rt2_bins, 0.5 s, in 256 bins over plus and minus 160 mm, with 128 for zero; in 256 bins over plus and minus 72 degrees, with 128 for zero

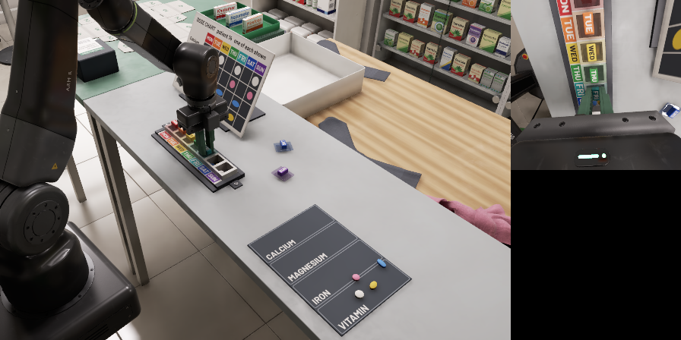R 506 78 40, 1 0 -100, 99 -11 1, 12. Base. Camera -50 -661 729, 54 55 -64, 71 -70 -1

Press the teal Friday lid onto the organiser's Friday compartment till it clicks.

0 130 128 139 129 128 128 197 128 128 128
